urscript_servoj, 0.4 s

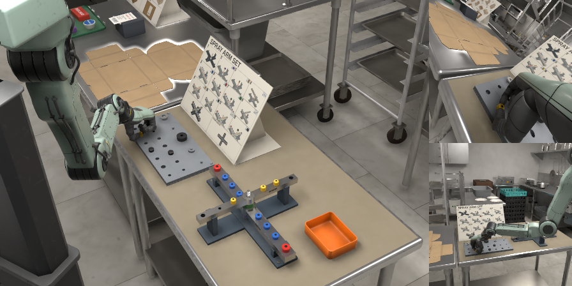R joints -29 11 76 -26 -53 41, 615 229 16, 8 0 -100, 100 -5 8, 2, tips 22 40 127, 24 70 129, 8 52 87, -13 49 77. Torso joints 829. Base. Camera -636 -864 1265, 66 42 -62, 50 -86 -4
servoj([-0.5036, 0.1847, 1.3318, -0.4517, -0.9260, 0.7226])
rq_move(251)
set_thumb([0.022, 0.040, 0.127])
set_index([0.024, 0.070, 0.129])
set_middle([0.008, 0.052, 0.087])
set_ring([-0.013, 0.049, 0.077])
set_torso([0.829])
set_base([0.000, 0.000, 0.0000])

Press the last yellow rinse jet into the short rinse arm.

servoj([-0.4524, 0.1345, 1.5030, -0.3854, -1.0155, 0.6065])
rq_move(255)
set_thumb([0.023, 0.054, 0.121])
set_index([0.026, 0.058, 0.123])
set_middle([0.008, 0.052, 0.081])
set_ring([-0.013, 0.048, 0.073])
set_base([0.000, 0.000, 0.0003])
